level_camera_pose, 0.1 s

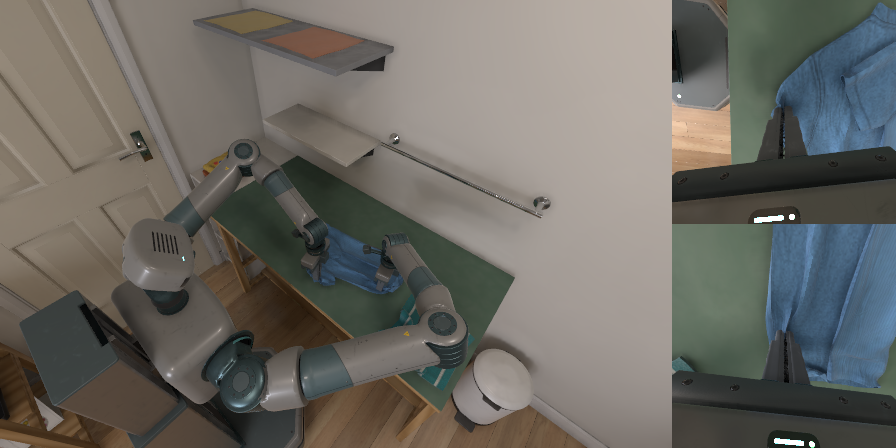R 182 980 599, -6 100 3, 44 0 90, 2. L -58 980 643, 0 100 0, 44 0 90, 4. Base. Camera 995, 1 73 68, 100 -2 0
R546745400494600503544500590002 L486745411500600500544500590004 B500500500

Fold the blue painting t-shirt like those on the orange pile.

R546745400494600503544500590000 L486746411500600500544500590000
